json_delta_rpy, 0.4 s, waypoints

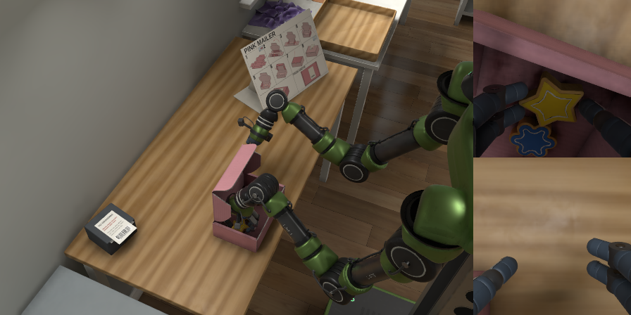R 674 -213 863, 35 -1 -94, 9 -99 4, 64, tips 0 -41 145, 12 40 147, -12 40 147. L 580 69 819, 1 -5 -100, 97 25 -1, 48, tips 0 34 146, 12 -30 146, -12 -33 146. Base. Camera 219 888 2156, 28 -61 -75, -91 -42 0

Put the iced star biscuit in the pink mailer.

{"right": {"position": {"x": -0.1, "y": 0.1, "z": 0.0}, "thumb": {"thumb_x": 0.0, "thumb_y": -0.2, "thumb_z": 0.0}, "index": {"index_x": 0.0, "index_y": 0.4, "index_z": 0.0}, "middle": {"middle_x": 0.0, "middle_y": 0.3, "middle_z": 0.0}}, "left": {"position": {"x": 0.4, "y": 0.5, "z": -17.7}, "rotation": {"roll": -0.1, "pitch": 0.2, "yaw": 0.0}, "grip": 0.26, "thumb": {"thumb_x": 0.0, "thumb_y": -5.6, "thumb_z": -0.7}, "index": {"index_x": 0.0, "index_y": 4.6, "index_z": -0.8}, "middle": {"middle_x": 0.0, "middle_y": 5.4, "middle_z": -0.8}}, "base": {"forward": 0.0, "left": -0.1, "turn_left": 0.0}}
